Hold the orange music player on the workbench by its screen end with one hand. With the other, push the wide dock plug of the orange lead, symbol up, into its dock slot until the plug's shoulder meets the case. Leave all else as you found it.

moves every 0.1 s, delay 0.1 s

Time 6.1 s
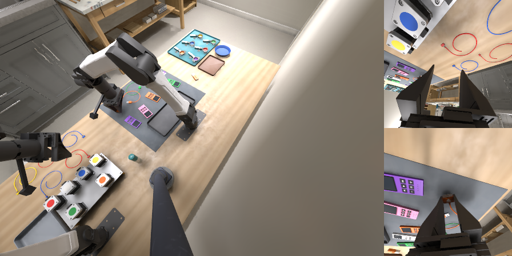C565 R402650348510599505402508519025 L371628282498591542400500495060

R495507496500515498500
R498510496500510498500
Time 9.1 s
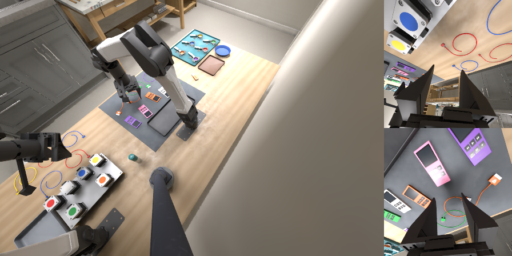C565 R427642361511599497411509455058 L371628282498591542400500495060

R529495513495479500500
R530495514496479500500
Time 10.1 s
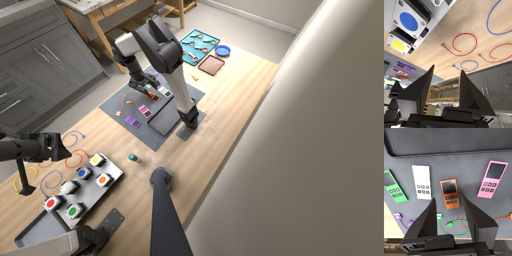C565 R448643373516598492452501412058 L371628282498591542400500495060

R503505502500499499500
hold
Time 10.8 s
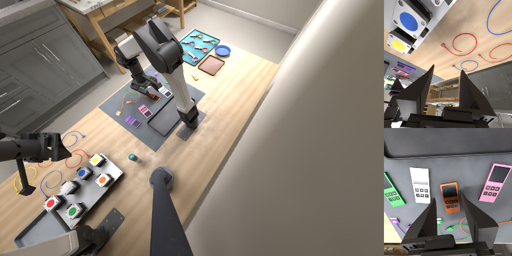C565 R449646371515598490451499413058 L371628282498591542400500495060

R503520495498503499500
R502517498
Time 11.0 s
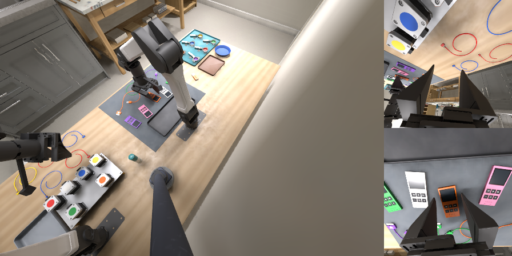C565 R449649370515598489450498414058 L371628282498591542400500495060

hold
hold
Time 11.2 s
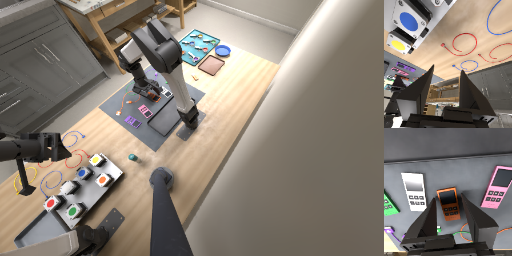C565 R450651370515598489449498414058 L371628282498591542400500495060

R502505498
hold
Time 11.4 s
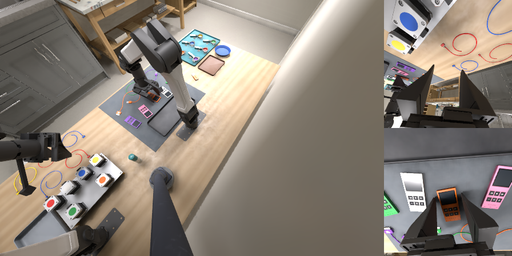C565 R449652370515598489449498414058 L371628282498591542400500495060

R502505498499501499460
R502504498499501499460
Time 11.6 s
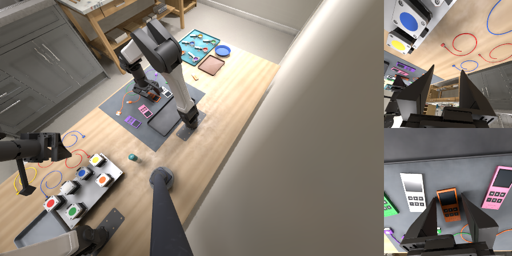C565 R450652370515598489449498414058 L371628282498591542400500495060

R502504498499501499460
R501504499499501500461
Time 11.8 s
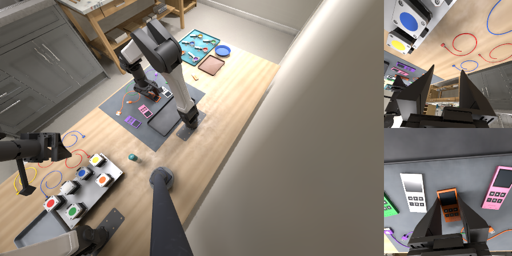C565 R450652370515598489450498414039 L371628282498591542400500495060

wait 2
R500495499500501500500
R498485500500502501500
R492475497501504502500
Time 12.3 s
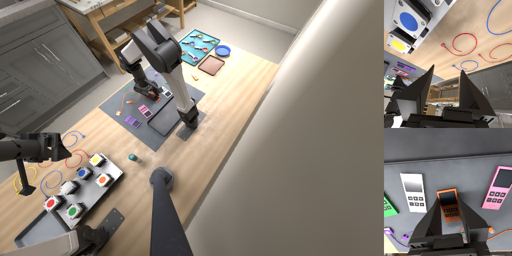C565 R450652370515598489449498414039 L371628282498591542400500495060

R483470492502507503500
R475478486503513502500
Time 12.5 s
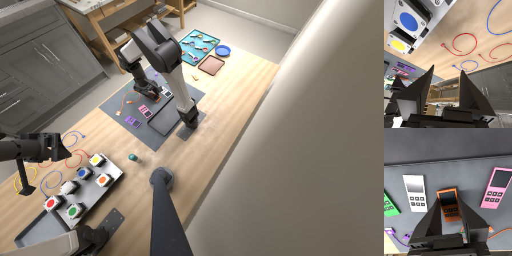C565 R450649369516598487448498415039 L371628282498591542400500495060

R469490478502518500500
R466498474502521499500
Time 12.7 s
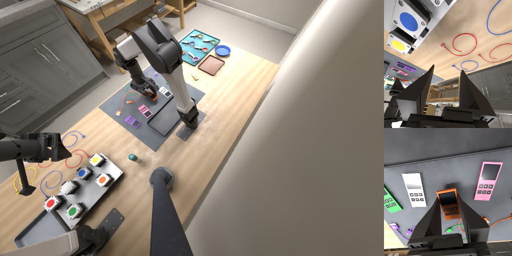C565 R446645368515598488442499418040 L371628282498591542400500495060

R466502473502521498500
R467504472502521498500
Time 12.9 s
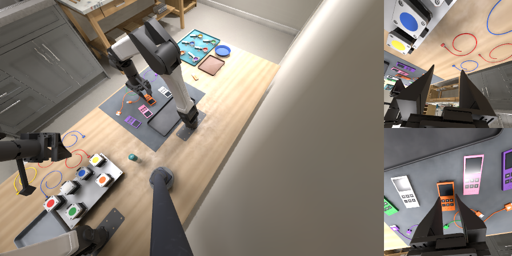C565 R440644363513598488432500427023 L371628282498591542400500495060

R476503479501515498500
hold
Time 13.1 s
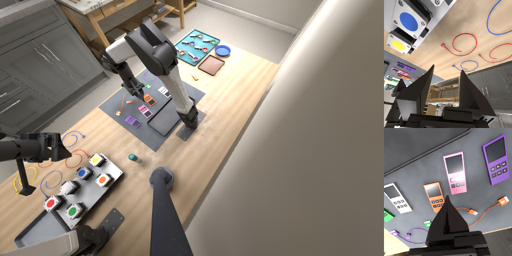C565 R434644358513598488423503436000 L371628282498591542400500495060

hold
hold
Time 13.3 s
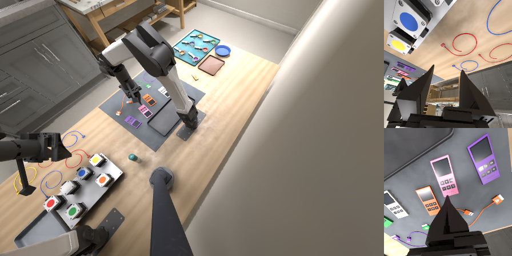C565 R432645356513598488419504441000 L371628282498591542400500495060

R500500500500500500500 L500500500500500500500
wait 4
R503500503500499500540
R507499508501498500540
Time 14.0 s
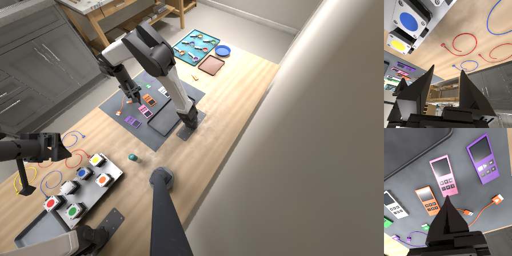C565 R432645356513598488419504441000 L371628282498591542400500495060

R514499513500496500540
R520499519500495500528
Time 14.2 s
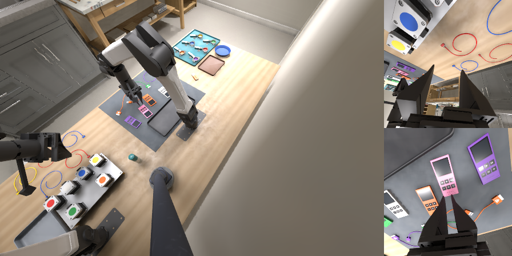C565 R432645357513598489420504440026 L371628282498591542400500495060

R523498522500494500500
R522498522500493500500
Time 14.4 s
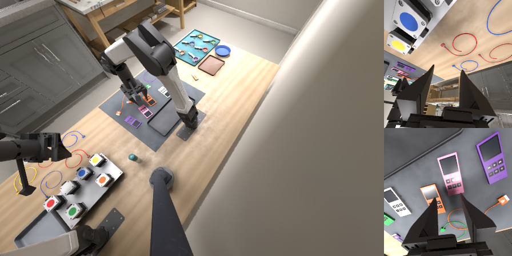C565 R436645360514598488422504438054 L371628282498591542400500495060

R518498517
R513498512501496501500
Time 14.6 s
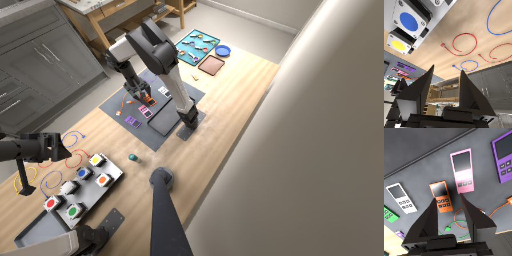C565 R439645364515598488424504435054 L371628282498591542400500495060

R508497507
hold
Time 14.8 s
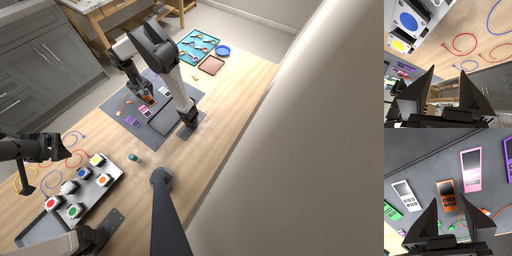C565 R442645366515598488426504433054 L371628282498591542400500495060

hold
hold
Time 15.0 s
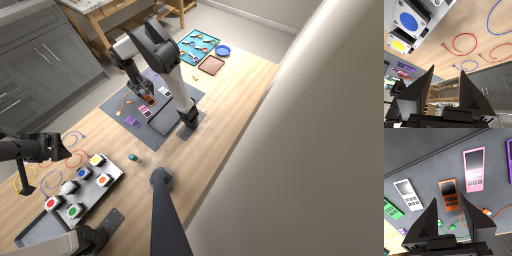C565 R442645366515598489426503433054 L371628282498591542400500495060

R501505500499500500500
R500511498498500500500
R500517498498500500500
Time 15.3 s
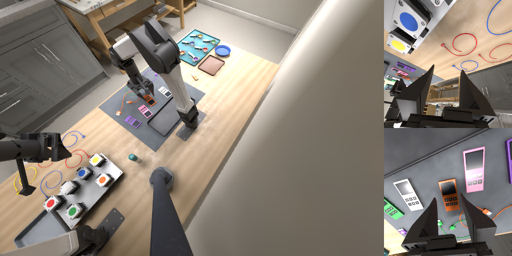C565 R442645366515598489426503433054 L371628282498591542400500495060

R500521499498500500500
R501520499
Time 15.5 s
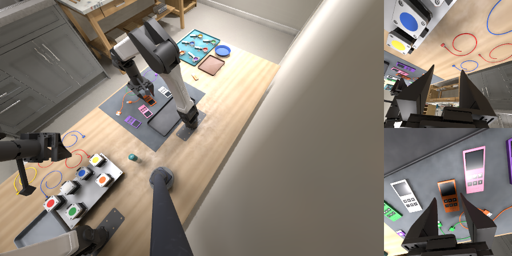C565 R442647366514598488426502433054 L371628282498591542400500495060

R502517499
hold
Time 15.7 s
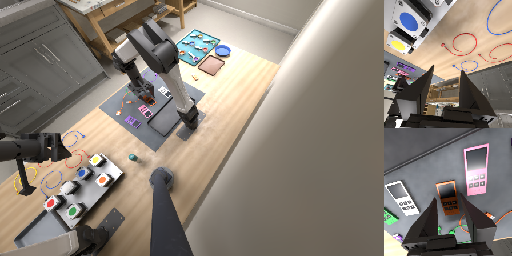C565 R442650366514598488426502433054 L371628282498591542400500495060

hold
hold
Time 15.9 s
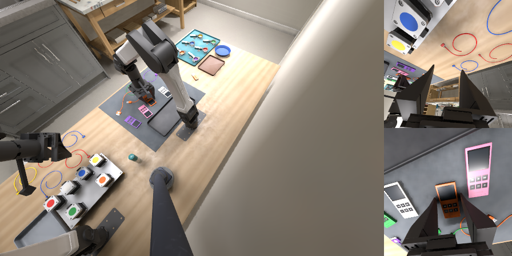C565 R442652366514598488426502433054 L371628282498591542400500495060

R501504499498500500460
R501505499498500500460
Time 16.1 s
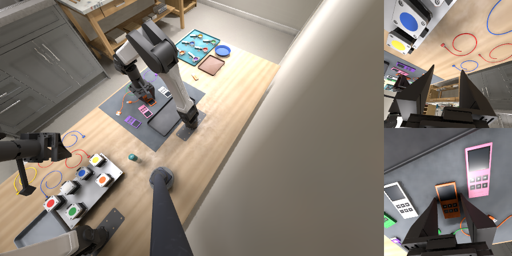C565 R442652366514598488426502433054 L371628282498591542400500495060

R501505499499500499460
R502504499499500499500
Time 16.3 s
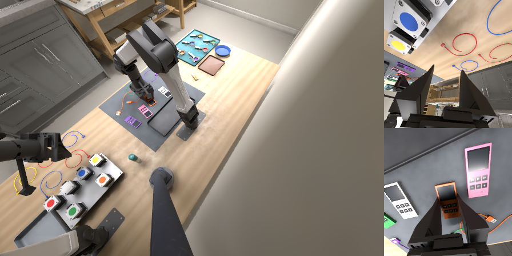C565 R442652366514598487426501433039 L371628282498591542400500495060

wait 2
R500495500500500500500
R499485500500501501500
R493475496501504501500
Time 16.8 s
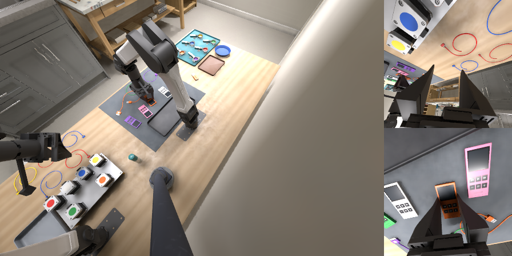C565 R442652366514598487426502432039 L371628282498591542400500495060

R484470490502508502500
R473478485503513502500
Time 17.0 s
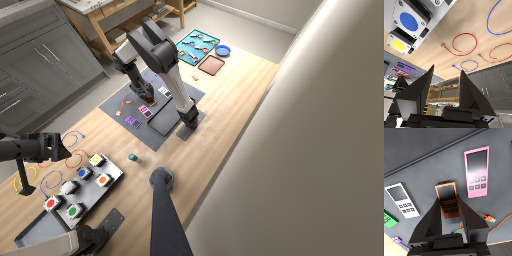C565 R442649365515598486425502433039 L371628282498591542400500495060

R465490478503517501500
R461498473503520501500
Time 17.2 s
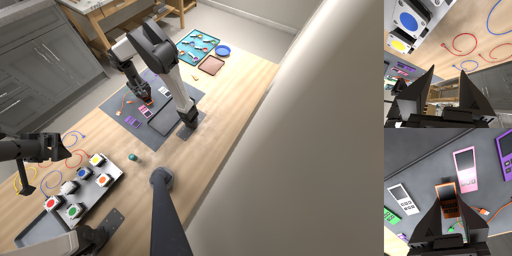C565 R438645363514598487421503439039 L371628282498591542400500495060

R462502471502521499500
R465503470501521498500
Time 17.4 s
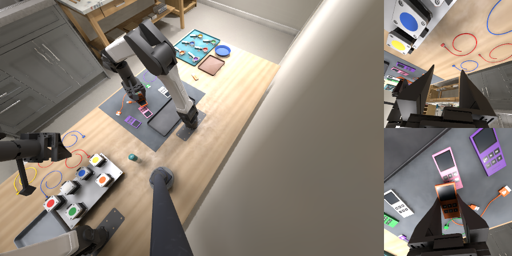C565 R431644358511599488414504450039 L371628282498591542400500495060

R466503470502521497500
R465502470502521498500
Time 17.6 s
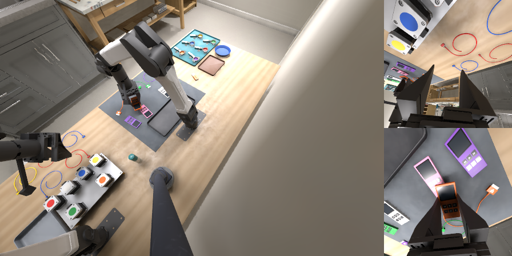C565 R425645353511599488408506462039 L371628282498591542400500495060

R463502470502521498500
R463502471502521499500
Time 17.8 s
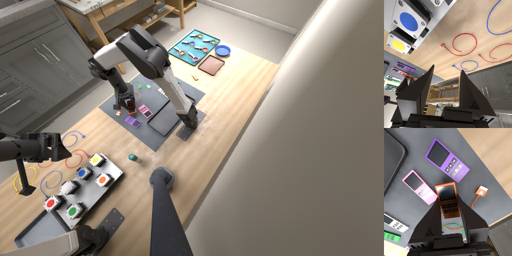C565 R419645348511599488404508475039 L371628282498591542400500495060

R464503471503521499500
R465503472504521498500
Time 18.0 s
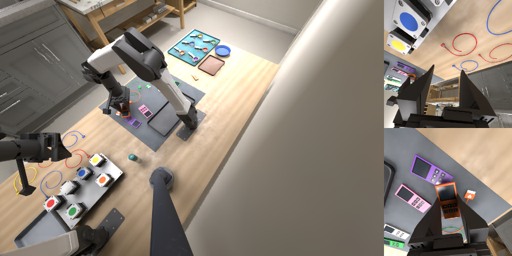C565 R412646343510599489401509488039 L371628282498591542400500495060

R465504473505521498500
R465504474505520498500
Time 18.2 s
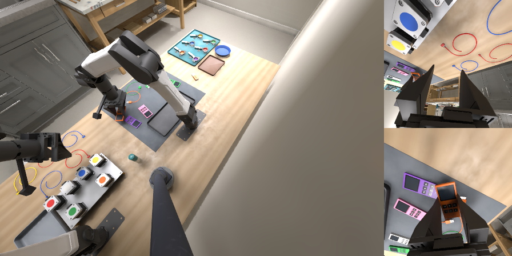C565 R406646338509599490400510502039 L371628282498591542400500495060

R467506475504519498500
R475516480503515499500
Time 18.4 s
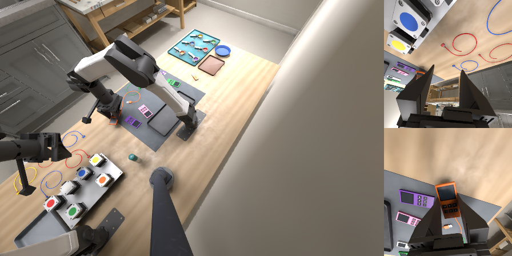C565 R401646335509599491401510512039 L371628282498591542400500495060

R485526486502510499500
R493526492501505499500
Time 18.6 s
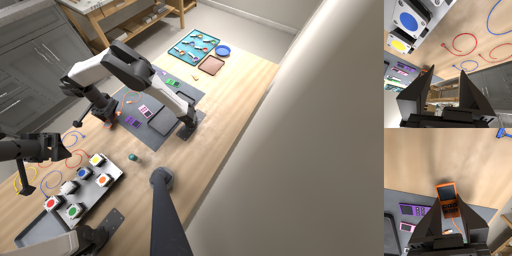C565 R395647330509599492403510524039 L371628282498591542400500495060

R498522496
R501515499
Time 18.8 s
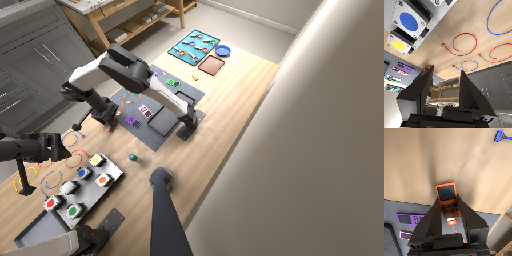C565 R393652328508599493405510530039 L371628282498591542400500495060

hold
hold
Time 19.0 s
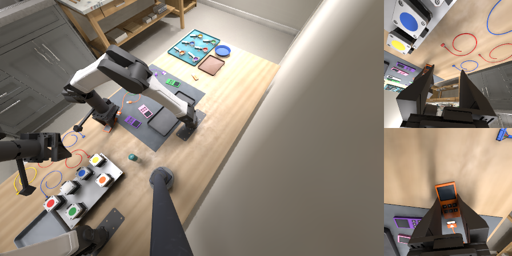C565 R392654328508599493405510530039 L371628282498591542400500495060

R502508499500500498517
hold
